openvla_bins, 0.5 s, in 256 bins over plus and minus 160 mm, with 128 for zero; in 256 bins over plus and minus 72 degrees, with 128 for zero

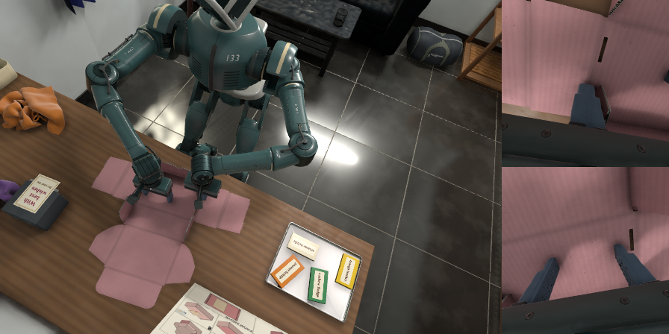R -321 99 1010, -11 49 86, -96 -29 4, 78. L -164 103 1020, -11 48 87, -95 -30 5, 0. Base. Camera 974, 11 -48 -87

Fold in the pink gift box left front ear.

128 128 128 128 128 128 181 99 107 136 128 128 128 0 128 128 128
